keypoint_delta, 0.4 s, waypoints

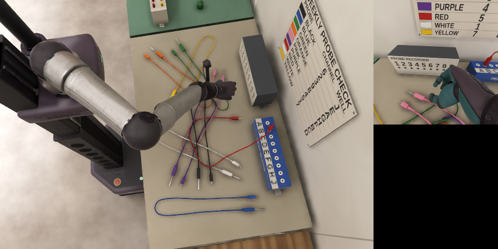R 110 1075 554, 3 83 56, 99 3 -10, 9, tips 15 30 124, 15 64 125, 7 44 74, -10 40 66, -22 39 60. Base. Camera 1168, -5 94 33, 100 5 0

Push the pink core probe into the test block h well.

R481549502522481525512480522t500500500i500499500m500500500r500500500l500500500 B500500500
